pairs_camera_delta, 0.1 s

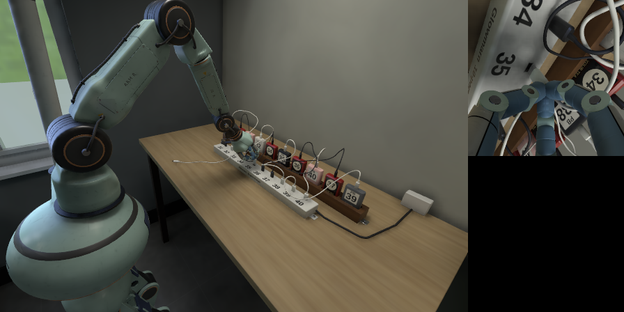R 87 0 995, 51 54 67, 65 -75 11, 0, tips 0 -8 147, 7 3 147, -6 3 147. Base. Camera 556, 3 -88 -48

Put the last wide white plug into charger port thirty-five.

position x=-1 y=+3 z=+1 thumb thumb_x=+0 thumb_y=+7 thumb_z=-4 index index_x=-8 index_y=-3 index_z=-4 middle middle_x=+9 middle_y=-4 middle_z=-5 | base forward=+0 left=+0 turn_left=+0.0
